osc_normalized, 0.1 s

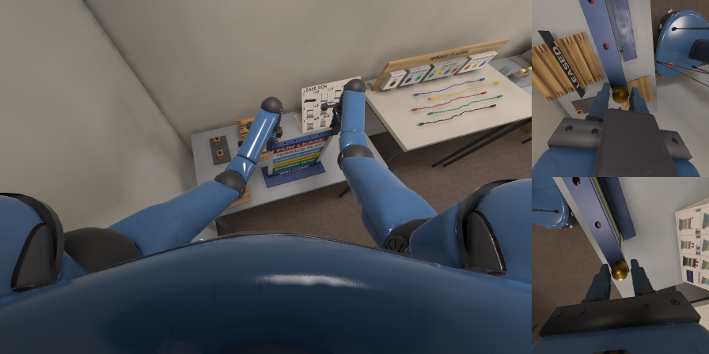R 671 -356 349, 0 0 -100, 100 4 0, 37. L 586 -37 349, 0 0 -100, -98 19 0, 37. Base. Camera 92 -2 1039, 43 -1 -90, -3 -100 0

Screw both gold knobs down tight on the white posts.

[-0.002, 0.000, 0.002, 0.000, 0.000, 0.355, 0.22, -0.003, -0.002, -0.002, 0.000, 0.000, 0.355, 0.21, 0.000, 0.000, 0.000]
